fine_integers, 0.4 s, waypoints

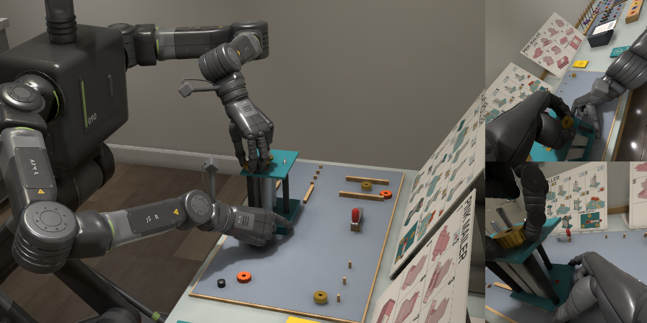R 490 -47 26, -1 76 -64, 100 1 0, 67, tips 15 -8 124, 16 102 125, 6 45 63, -10 43 56, -22 42 51. L 456 -42 168, 0 1 -100, -82 57 1, 18, tips 17 -30 124, 23 -64 125, 6 -64 125, -10 -40 61, -21 -40 55. Base. Camera 896 -1253 821, -31 84 -45, 94 32 -6
49002,-4724,2605,-16921,-17136,-7895,6661,1528,-824,12397,1553,10166,12471,623,4509,6280,-984,4264,5583,-2179,4211,5073,45613,-4249,16838,-14513,27820,144,1828,1670,-3045,12400,2312,-6388,12515,559,-6357,12460,-1008,-4009,6140,-2108,-3985,5510,0,0,0

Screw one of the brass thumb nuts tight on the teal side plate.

49007,-4753,2540,-16912,-17123,-7890,5202,1579,1691,12733,1601,7668,12835,626,4432,6345,-996,4290,5579,-2113,4130,5120,45799,-4233,16821,-2293,31322,31,302,1486,-4046,12102,2249,-5892,12378,564,-5852,12359,-998,-4117,5711,-2097,-4010,5207,28,-41,-2
